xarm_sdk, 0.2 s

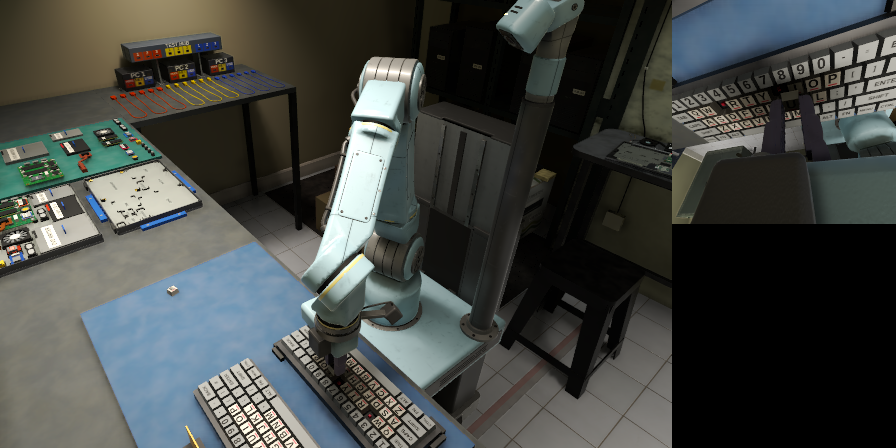R 377 191 922, -1 0 -100, -8 -100 0, 15. Camera 672 555 1508, -52 -65 -56, -79 62 1
arm.set_servo_cartesian([377.4, 191.1, 921.7, 179.8, 0.5, -4.4])
arm.set_gripper_position(176)

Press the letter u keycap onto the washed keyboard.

arm.set_servo_cartesian([378.9, 202.7, 917.7, 179.8, 0.5, -0.4])
arm.set_gripper_position(142)
